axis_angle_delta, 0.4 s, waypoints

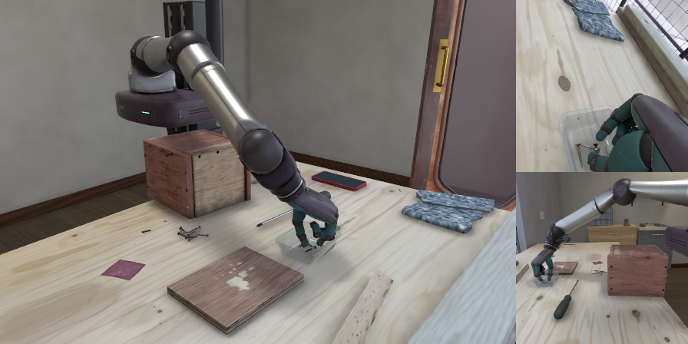R 188 673 23, -8 -9 -99, -72 69 0, 6, tips 15 31 124, 16 62 125, 6 43 74, -10 40 66, -22 39 59. Camera 825 1052 422, -73 -60 -32, -64 77 0

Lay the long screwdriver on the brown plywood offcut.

position: -0.1 0.0 8.0; gripper: 0.6; thumb: 0.0 0.0 0.0; index: 0.0 0.0 0.0; middle: 0.0 0.0 0.0; ring: 0.0 0.0 0.0; little: 0.1 -0.1 0.0
